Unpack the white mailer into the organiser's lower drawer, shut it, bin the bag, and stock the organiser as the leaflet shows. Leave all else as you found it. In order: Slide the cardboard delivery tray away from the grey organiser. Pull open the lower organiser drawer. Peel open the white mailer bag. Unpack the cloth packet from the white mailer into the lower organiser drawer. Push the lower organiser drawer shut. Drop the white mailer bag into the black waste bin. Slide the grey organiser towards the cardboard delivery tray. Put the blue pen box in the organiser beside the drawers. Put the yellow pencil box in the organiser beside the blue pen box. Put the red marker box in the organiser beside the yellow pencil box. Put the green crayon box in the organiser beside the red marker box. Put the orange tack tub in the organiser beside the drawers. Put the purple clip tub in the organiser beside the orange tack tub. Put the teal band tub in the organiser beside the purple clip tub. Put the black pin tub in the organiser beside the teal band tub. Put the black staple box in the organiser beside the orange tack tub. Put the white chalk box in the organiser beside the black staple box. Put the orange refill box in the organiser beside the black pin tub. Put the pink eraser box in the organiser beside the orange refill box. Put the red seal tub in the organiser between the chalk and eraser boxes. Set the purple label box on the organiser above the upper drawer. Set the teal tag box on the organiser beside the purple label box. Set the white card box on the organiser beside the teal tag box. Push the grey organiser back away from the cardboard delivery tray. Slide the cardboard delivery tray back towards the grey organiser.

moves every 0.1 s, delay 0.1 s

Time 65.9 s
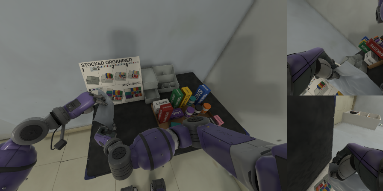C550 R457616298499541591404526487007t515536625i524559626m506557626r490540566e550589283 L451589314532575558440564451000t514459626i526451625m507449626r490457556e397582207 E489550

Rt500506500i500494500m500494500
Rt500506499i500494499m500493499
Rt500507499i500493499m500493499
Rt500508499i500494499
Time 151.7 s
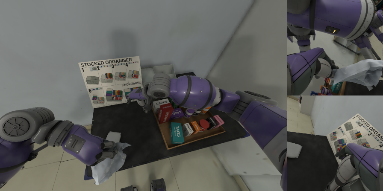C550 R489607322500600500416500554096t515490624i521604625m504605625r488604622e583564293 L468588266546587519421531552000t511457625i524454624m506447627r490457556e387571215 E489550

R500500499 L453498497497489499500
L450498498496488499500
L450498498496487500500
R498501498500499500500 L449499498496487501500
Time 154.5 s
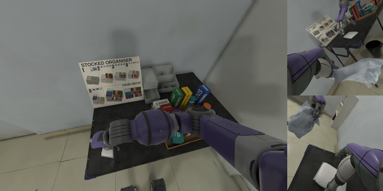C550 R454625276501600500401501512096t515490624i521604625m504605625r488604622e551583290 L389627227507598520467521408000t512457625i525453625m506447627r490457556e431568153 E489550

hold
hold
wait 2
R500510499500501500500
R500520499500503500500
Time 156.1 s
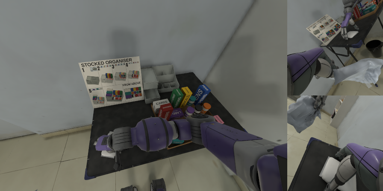C550 R454637276501600500401501515096t515491624i521601625m504603625r488603622e552587285 L389627227507598520468521408000t512457625i525453625m506447627r490457556e431568153 E489550

Rt500511500i500490500m500488500r500489500
Rt500509499i500491499m500488500r500489500
Rt500511500i500489500m500488500r500489500
Rt500502500i501500500m500499500r500494500
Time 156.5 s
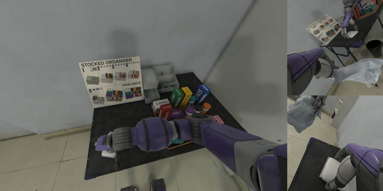C550 R454637276501600500401501515070t515503624i521588625m504589625r488589622e552587285 L389627227507598520468521408000t512457625i525453625m506447627r490457556e431568153 E489550

Rt500508500i500498500m500499500r500495500
Rt500513500i500496500m500498500
Rt500516500i500493500m500495500
hold
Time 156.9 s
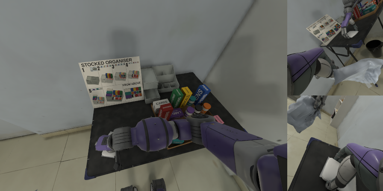C550 R454637276501600500401501515064t516507624i521586625m504587625r488585622e552587285 L389627227507598520468521408000t512457625i525453625m506447627r490457556e431568153 E489550

Ri500494500r500496500
Rt500513499i500494500
hold
Ri500494500m500496499
R502499502m500495499
R509493510r500496500
R518486521i500493500
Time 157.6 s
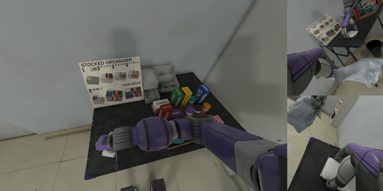C550 R455637276501600500401501515062t516509624i521585626m504586625r488584622e552587285 L389627227507598520468521408000t512457625i525453625m506447627r490457556e431568153 E489550

R527482530499499500500t500513500m500495500e528478519
R532480535498498500500i500493500m500495500r500497500
R534479538497497500500t500511499m500494499
R534481539497496500500i500493499m500494499r500497500
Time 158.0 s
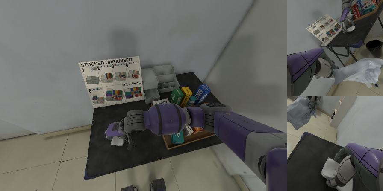C550 R467628290501600498401501513056t516513625i521583626m504585625r488580622e563578292 L389627227507598520468521408000t512457625i525453625m506447627r490457556e431568153 E489550

R535485539496495500500t500511498i500493499
R535486540495494500500t500511499m500494500r500498500
R536486541495493499500i500493500r500498500
R535487540495493499500t500511499
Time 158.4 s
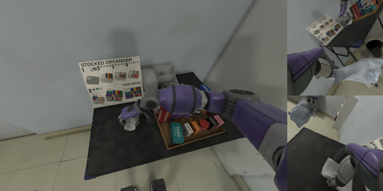C550 R484621309501600491400502503053t516514624i521581625m504583625r488577622e579562297 L389627227507598520468521408000t512457625i525453625m506447627r490457556e431568153 E489550

R535488539495493500500m500494499r500498500
R535488539495493500500i500493499
R535488540495493500500i500494499
R535487541495493500500t500510499
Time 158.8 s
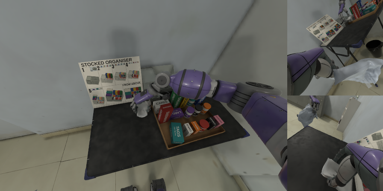C550 R497616324502599485400501494051t515514624i521580625m504582625r488575622e582558297 L389627227507598520468521408000t512457625i525453625m506447627r490457556e431568153 E489550

R535488540494493499500t500509499i500496500
R534489538495493499500t500508499m500496500
R528491531496494499500i500496500
R519493522498496499500
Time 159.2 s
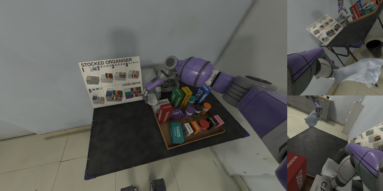C550 R513610341504597477401500483053t515513624i521581625m504582626r488575622e577554302 L389627227507598520468521408000t512457625i525453625m506447627r490457556e431568153 E489550

R510497512499498499500t500510499i500494499m500495499
R503499504t500512499
hold
Rm500495499
R500501501t500510499i500495500
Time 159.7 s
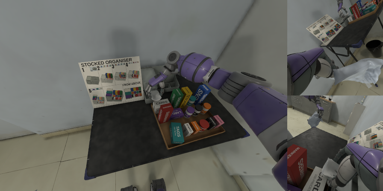C550 R516609344505597476402501481052t515514624i521580625m504582626r488575622e575553303 L389627227507598520468521408000t512457625i525453625m506447627r490457556e431568153 E489550

R499509503t500509499
R498517506499500500500t500508499i500496500m500496499e487503504
R497519511
R497515516501500500500
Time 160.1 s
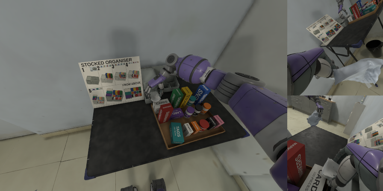C550 R516614346505597475402500481053t515513624i521580625m504582625r488575622e572554304 L389627227507598520468521408000t512457625i525453625m506447627r490457556e431568153 E489550

R497513517504500500500t501511499i500494499
R497510518507500501500t501513499m500495500
R497509520510500502500i500493500
R497508520511500502500i500494500m500495499
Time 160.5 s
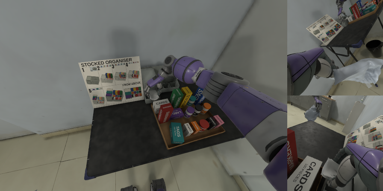C550 R514620355503599484402500481052t515513624i521580625m504582626r488575622e562555306 L389627227507598520468521408000t512457625i525453625m506447627r490457556e431568153 E489550

R497506516511500501500t500511499
R498505513509500501500t500510499i500494500
R499503508505500501500t500504500i500499500m500500499r500505500
Rt500493500i500509500m500508500r499514500
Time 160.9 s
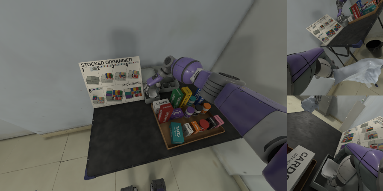C550 R513622361501600496402501481053t515513624i521580626m504582625r488576622e561556306 L389627227507598520468521408000t512457625i525453625m506447627r490457556e431568153 E489550

Rt500486500i500514500m500512500r500516500
Rt500488500i500512500m500511500r500515499
Rt500491500i500508500m500507500r500509499
Rt500496500i500503500m500503500
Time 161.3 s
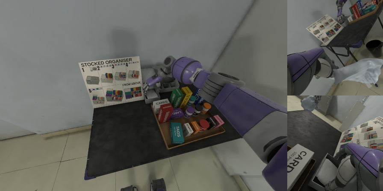C550 R513622362501600496402501481082t515498625i521596626m504596625r488594622e561556306 L389627227507598520468521408000t512457625i525453625m506447627r490457556e431568153 E489550

Rt500500499i500500499
Rt500502500i500498500m500499500
Ri500499500
R500499500
R500494500
R500490500
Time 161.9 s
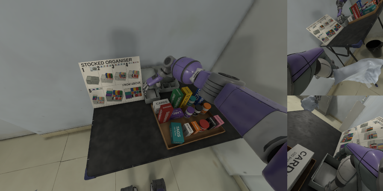C550 R513621362501600496402501481082t515498624i521595626m504596625r487596621e561556306 L389627227507598520468521408000t512457625i525453625m506447627r490457556e431568153 E489550

R500492500
hold
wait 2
Rt500499500i500501500m500499500
Rt500497500i498503500m500486498r500493500
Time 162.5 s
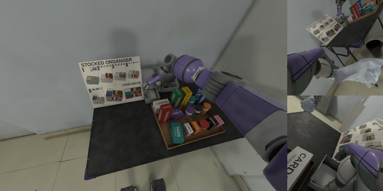C550 R513619362501600496402501481082t515499625i521595626m504596625r487596621e563555306 L389627227507598520468521408000t512457625i525453625m506447627r490457556e431568153 E489550

Rt500494499i496507499m500461482r500467492
Rt500491499i495508499m501454463r502448469
Ri496507498m502464458r503455451
Rt500495499m502485470r502479457
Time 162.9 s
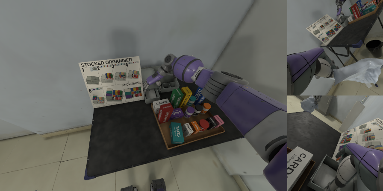C550 R513619362501600496402501481072t515493624i517602625m504558608r487562612e563555306 L389627227507598520468521408000t512457625i525453625m506447627r490457556e431568153 E489550

Rr501495475
Rm501499493
Rm500500495r500499496
hold
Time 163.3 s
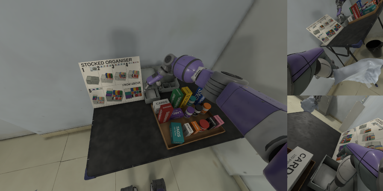C550 R513619362501600496402501481071t515488623i515606623m506543578r490540568e563555306 L389627227507598520468521408000t512457625i525453625m506447627r490457556e431568153 E489550

hold
R510500493501499500500t500502501i500498501
R521500487502497501500
R530500482502496501500e538499487
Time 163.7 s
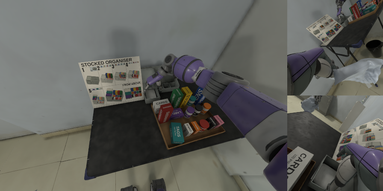C550 R516619360502600497402501480071t515489623i515605624m506544574r490540566e570556304 L389627227507598520468521408000t512457625i525453625m506447627r490457556e431568153 E489550

R532500480501495501500
R527500484501496500500
R519502489501497500500 L500500500
R510509494
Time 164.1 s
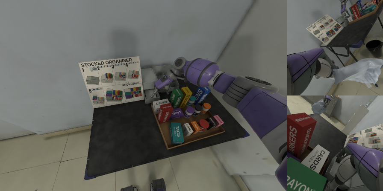C550 R527619353501600500403501474068t515490624i515604624m506544574r490540566e582555299 L389627227507598520468521408000t512457625i525453625m506447627r490457556e431568153 E489550

R503516498
R500518500
R499516501
R498510505500505500500
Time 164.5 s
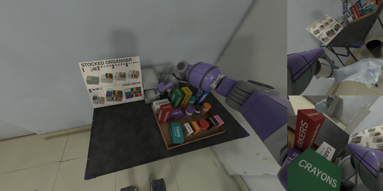C550 R529625352501600500404500473068t515490624i515604624m506544574r490540566e581558298 L389627227507598520468521408000t512457625i525453625m506447627r490457556e431568153 E489550

R498503510501511500500
R497500512503515500500
R496500512505517499500
R496500510506518499500i498499500e514497494
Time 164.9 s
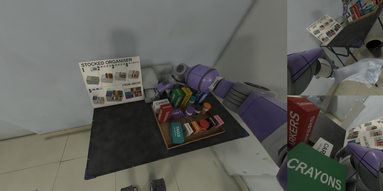C550 R528627356501600502401501490069t515490624i517605624m506544574r490540566e582559297 L389627227507598520468521408000t512457625i525453625m506447627r490457556e431568153 E489550

R496500508506518499500e515496493
R496500507507518499500t500499500i496500500e515496493
R496501506507518499500
R495500506508519499500i495500499
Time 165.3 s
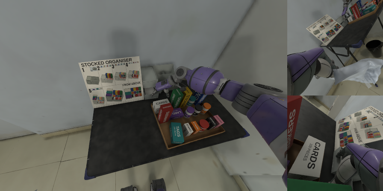C550 R526627359504599509401503512068t515490624i517603625m506544574r490540566e587558295 L389627227507598520468521408000t512457625i525453625m506447627r490457556e431568153 E489550

R495500506508519499500
R495500507507517499500i495503498
R495500509507515499500i496506498
R495499514505510499500i496508497
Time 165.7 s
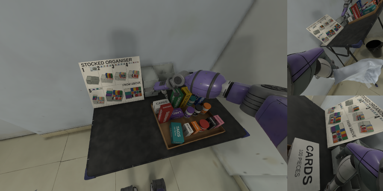C550 R524627361509598518407502538066t515489623i515598626m506544574r490540566e590557293 L389627227507598520468521408000t512457625i525453625m506447627r490457556e431568153 E489550

R496499518i497509496
R498499514i497509496
Ri497509497
Ri498510496
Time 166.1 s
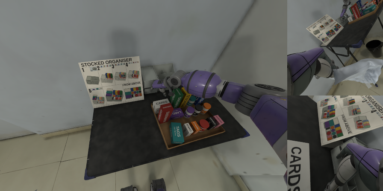C550 R523627366512597521411501546067t515489623i514600625m506544574r490540566e587558295 L389627227507598520468521408000t512457625i525453625m506447627r490457556e431568153 E489550

R500499502
Ri498509496
Ri499508497
R499499503i499508497
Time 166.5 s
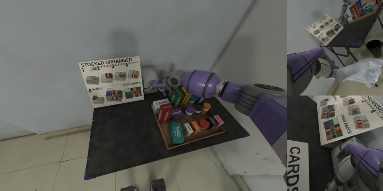C550 R523627366512597521411501546069t515489623i514603624m506544574r490540566e587558295 L389627227507598520468521408000t512457625i525453625m506447627r490457556e431568153 E489550

R499499506
R498499508
R498499508i499506497
R498499507
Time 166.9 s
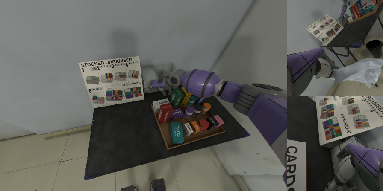C550 R523627368512597521411501546069t515489623i515605624m506544574r490540566e586558296 L389627227507598520468521408000t512457625i525453625m506447627r490457556e431568153 E489550

R499500508
R499500509i497507497
R500500500i496505498
R501500498500501500500i495504499
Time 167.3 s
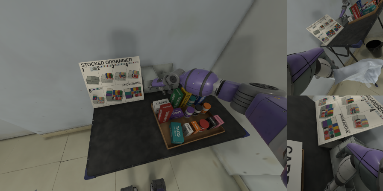C550 R522627370511597521411501545068t515489623i518601624m506544574r490540566e584558297 L389627227506598520468521408000t512457625i525453625m506447627r490457556e431568153 E489550

Ri495501500
Ri496499500
Ri497498500
Ri497498500
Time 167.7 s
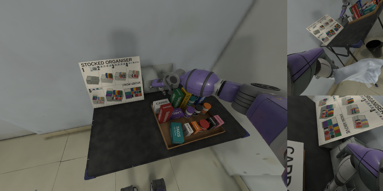C550 R522627368511597521411501545068t515489623i515602625m506544574r490540566e585558296 L389627227507598520468521408000t512457625i525453625m506447627r490457556e431568153 E489550

Ri498499500
Ri499499500
Ri500499500
Ri500499500
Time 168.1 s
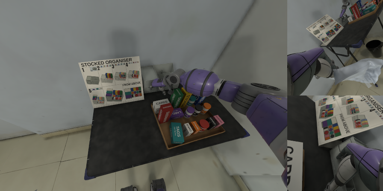C550 R523627369511597521411501545066t515489623i514598625m506544574r490540566e585558296 L389627227507598520468521408000t512457625i525453625m506447627r490457556e431568153 E489550

Ri500499500
Ri501498501
Ri501504500
Ri501506499
Ri501506498
Ri500506498
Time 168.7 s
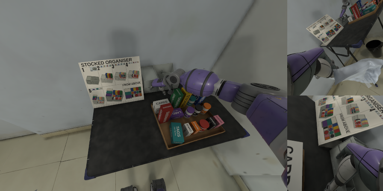C550 R523627369512597521411501546067t515489623i515599626m506544574r490540566e585558296 L389627227507598520468521408000t512457625i525453625m506447627r490457556e431568153 E489550

R500498498t500506501i500501500
R502490489t500511501i500495500
R504479480t500514501i500490500
R504464483t500512500i500490500
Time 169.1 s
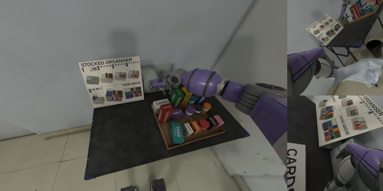C550 R523624366512597521411501546058t515497625i515596626m506544574r490540566e587557295 L389627227507598520468521408000t512457625i525453625m506447627r490457556e431568153 E489550

R502451492t500511500i500491500
R500445498t500511500i500489500
R500444498t500511500i500490500
R500444494499498500500t500510500i500490500e508475501
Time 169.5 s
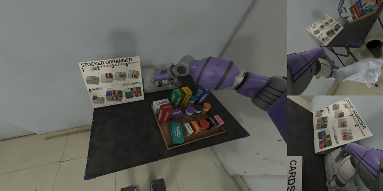C550 R524603362512597522411500546037t515511625i515583626m506544574r490540566e595549292 L389627227507598520468521408000t512457625i525453625m506447627r490457556e431568153 E489550

R500449488498496501500t500501500i500499500
R499458477495491501500t500505499i500494499m500500498r500501498
R499472467492486501500t500501500i500497500m500500501r500501500
R499483462491483502500i500496500m500500501
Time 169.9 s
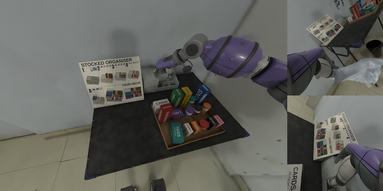C550 R524583354509598518407502537027t515518624i515576625m506544573r490540565e599541292 L389627227507598520468521408000t512457625i525453625m506447627r490457556e431568153 E489550

R498491461491482503500t500506499i500492499m500500499r500500499
R498494461491483503500t500501500i500499500m500501500r500499500
R498495463491484502500i500501500m500500501
R498497469492486502500m500500501
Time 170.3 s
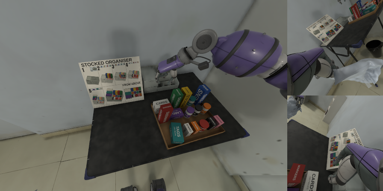C550 R523578335502600505400501509022t515521624i515573625m506544574r490540566e603539288 L389627227507598520468521408000t512457625i525453625m506447627r490457556e431568153 E489550

R499498479494490501500
R500499488
R500500496499498500500
hold
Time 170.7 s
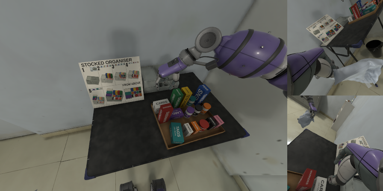C550 R523577329501600501400501500024t515520625i515574626m506544574r490540566e604539287 L389627227507598520468521408000t512457625i525453625m506447627r490457556e431568153 E489550

hold
hold
B499498499
B496494498
B493489496
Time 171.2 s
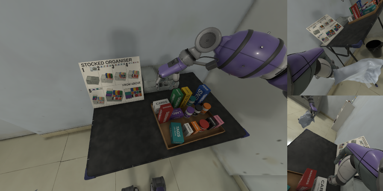C550 R523578329501600500400501499024t515520625i515574626m506544574r490540566e605539287 L389627227507598520468521408000t512457625i525453625m506447627r490457556e432568153 E489550

B490485494
B488481493
B486477492
B484473490
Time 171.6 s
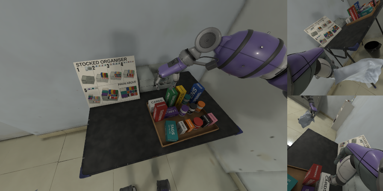C550 R523578329501600500400501499024t515520625i515574626m506544574r490540566e604539287 L389627227507598520468521408000t512457625i525453625m506447627r490457556e431568153 E489550

R501500500 B481470489
B480468489
B478466488
B477464486
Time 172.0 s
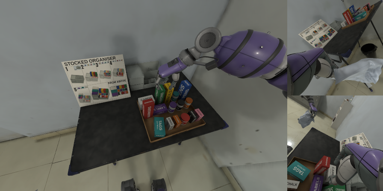C550 R522578329501600500400501499024t515520625i515574626m506544574r490540566e604539287 L389627227507598520468521408000t512457625i525453625m506447627r490457556e431568153 E489550

B477464486
B477463486
B477463486
B476463486
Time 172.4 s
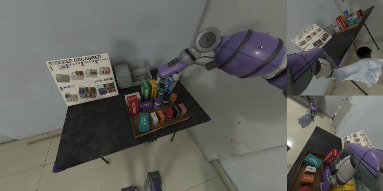C550 R522578329500600500400500499024t515520625i515574626m506544574r490540566e606539286 L389627227507598520468521408000t512457625i525453625m506447627r490457556e433568153 E489550

B477464487
B478465487
B480468488
B480469489
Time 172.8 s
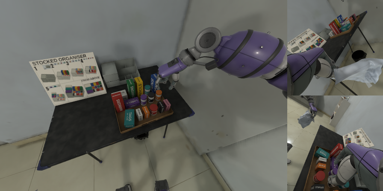C550 R522578329500600501400500499024t515520625i515574626m506544574r490540566e603539287 L389627227506598520468521408000t512457625i525453625m506447627r490457556e430568153 E489550

B482472490
B485475491
B487479492
B490484494
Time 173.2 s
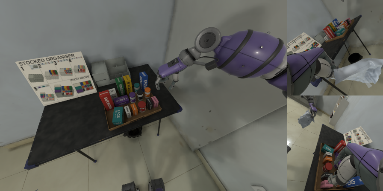C550 R522578329500600501400500499024t515520625i515574626m506544574r490540566e605539287 L389627227506598520468521408000t511457625i525453625m506447627r490457556e431568153 E489550

B492488495
B495492497
B497496499
hold
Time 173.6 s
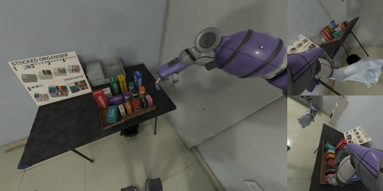C550 R522578329500600501400500499024t515520625i515574626m506544574r490540566e604539287 L389627227506598520468521408000t511457625i525453625m506447627r490457556e431568153 E489550

hold
hold
hold
hold
